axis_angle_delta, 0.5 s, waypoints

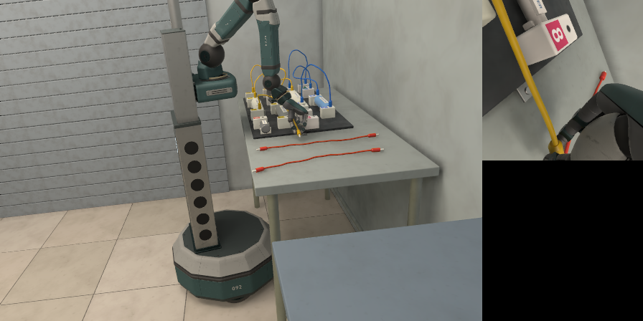R 348 -268 840, -17 -37 -91, 98 -18 -11, 1, tips 15 35 124, 16 59 125, 7 44 63. Base. Camera -178 -1699 1371, 17 91 -39, 97 -22 -10

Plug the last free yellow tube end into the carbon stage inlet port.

position: 0.3 3.2 8.7; rotation: 0.22 0.69 0.69 29.5; gripper: 0.0; thumb: 0.1 1.6 -0.6; index: 0.3 -1.6 -0.6; middle: 0.0 0.0 0.0
base: 0.0 0.0 0.0
